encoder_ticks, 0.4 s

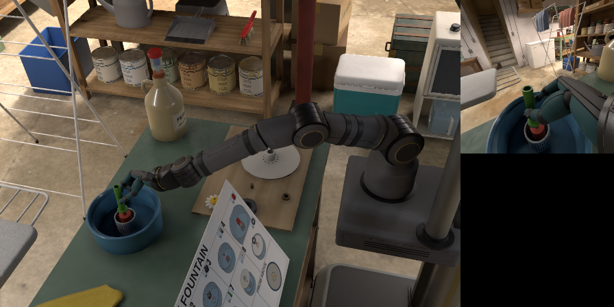R joints -29 60 -8 55 112 -19 -28, 736 261 121, 59 56 -59, 69 -73 -1, 6, tips 16 25 104, 15 49 105, 5 38 52. Torso joints 522. Base. Camera 151 1020 1063, 25 -70 -67, -96 -28 -6
1717,2734,1953,2677,3326,1832,1731,6,16,25,104,15,49,105,5,38,52,522,0,0,2048

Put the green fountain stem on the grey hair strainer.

1709,2750,1948,2663,3314,1811,1718,0,16,41,98,16,34,99,5,38,52,522,0,0,2048
